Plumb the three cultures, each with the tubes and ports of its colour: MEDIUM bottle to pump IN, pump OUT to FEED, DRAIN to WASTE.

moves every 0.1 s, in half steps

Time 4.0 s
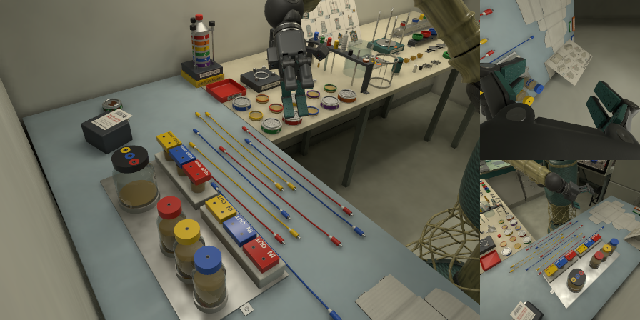C538 R530589409509554416488417445112e608533542

R400504508468538498500e482526514
R391512522471542497500e482528512
R386518535475546499500e484528513
R382528549481548499500e483528515
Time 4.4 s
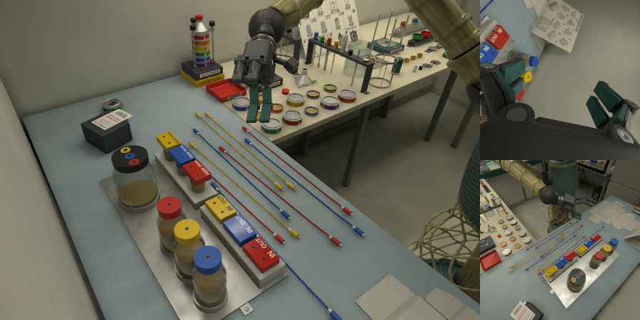C538 R504592415479534408473408472112e604539544

R380532561486552499500e484528513
R378536571490554498500e485524511
R382534578496554500500e486522508
R386526582502554501500e488516504
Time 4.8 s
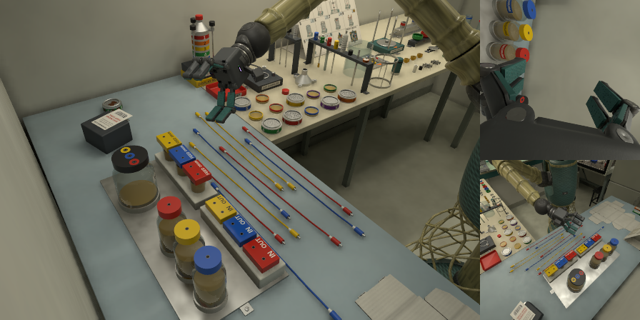C538 R478599431446529421465407490112e601544546

R392516585508554501500e490512498
R401502584513552499500
R415492581518550498500e492506493
R429480573521546495500e491508495
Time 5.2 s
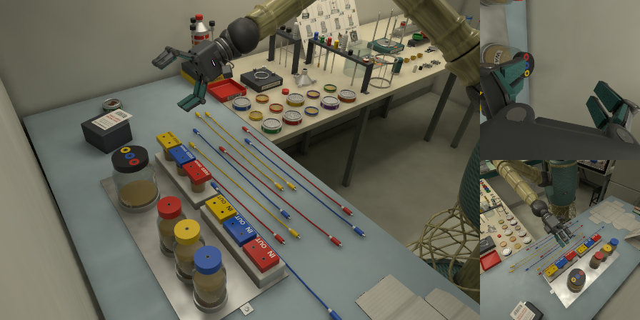C538 R460600447424535445461408494112e599544543

R445478571523540490500e491504490
R458476563523534485500e492498486
R475480554522530481500e493492480
R492484544523524475500
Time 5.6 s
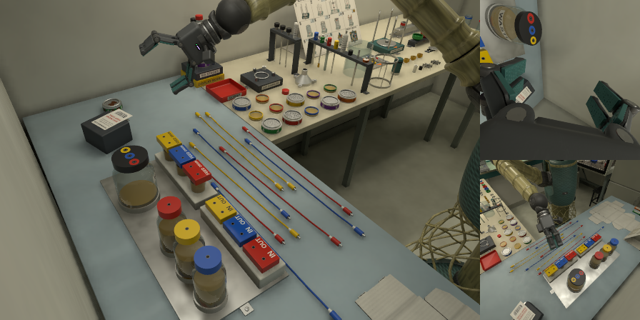C538 R450596462419553475447416489112e597544540

R503492537524516471500
R512500535522510470500
R518508537521504467500e491498484
R522514537522498466500e491502486
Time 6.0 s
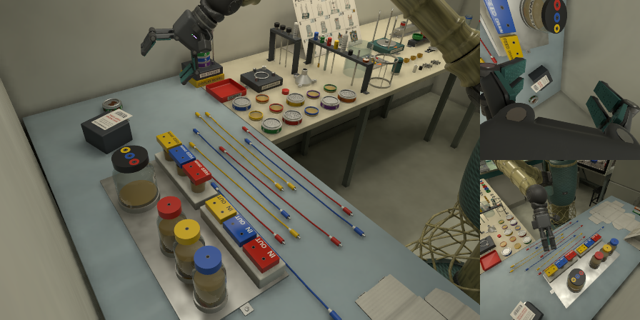C538 R453597470433574489429433480112e596543537

R526520538522492466500e489508489
R527526541520488465500e488512493
R527530547517486466500
R526532549517486468500
